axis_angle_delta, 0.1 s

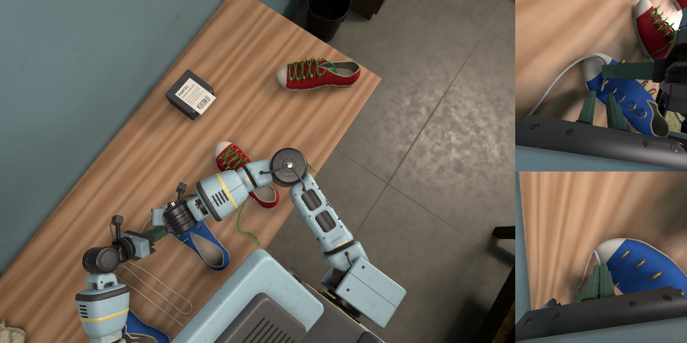R 612 -70 65, 38 19 -91, -70 -58 -41, 1. L 595 -22 60, -21 -61 -77, -80 -35 49, 20. Base. Camera 350 -181 1175, 10 -16 -98, -80 -60 1

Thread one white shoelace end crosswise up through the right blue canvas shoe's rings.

right position: 0.0 0.0 0.0; rotation: -0.04 0.90 0.42 0.1; gripper: 0.0
left position: 0.0 -0.2 -0.2; rotation: 0.57 0.42 0.71 0.7; gripper: 0.9
base: 0.0 0.0 0.0
